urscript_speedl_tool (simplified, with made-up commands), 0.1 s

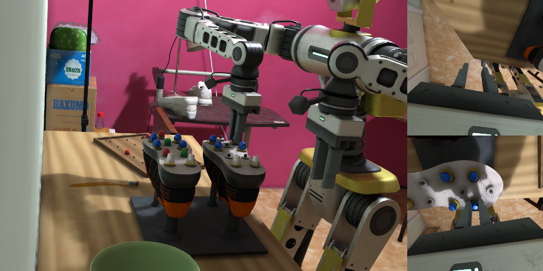R 124 360 1239, 0 100 0, -44 0 90, 16. L 249 303 849, 0 100 0, -26 0 97, 30. Base. Camera 1350, 3 28 96, 99 -12 0

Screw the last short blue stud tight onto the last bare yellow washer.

right: speedl(in_tool([0.000, 0.000, 0.000, 0.00, 0.00, 0.17]), a=5)
right: rq_move(255)
left: speedl(in_tool([0.000, 0.000, 0.000, 0.00, 0.00, 0.00]), a=5)
left: rq_move(184)
set_base([0.000, 0.000, 0.00])
